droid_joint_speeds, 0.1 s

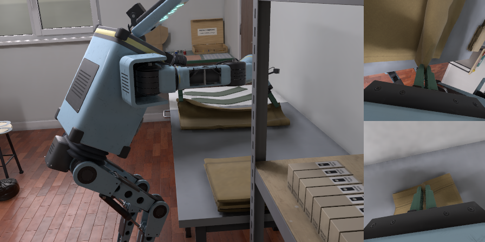R joints 120 16 -96 59 57 -94 74, 702 -235 63, 26 -53 -81, -55 -77 33, 8. L joints 81 29 -49 128 -90 90 -119, 339 21 94, -26 -57 -78, -33 -71 62, 5. Torso joints 329. Base. Camera -410 -1437 570, 43 84 -34, 88 -47 -5

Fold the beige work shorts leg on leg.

[-0.05, -0.11, -0.03, -0.15, -0.04, 0.04, -0.05, 0.93, -0.18, 0.20, 0.00, -0.05, -0.07, -0.07, -0.32, 0.94, 0.000, 0.000, 0.000, 0.00]
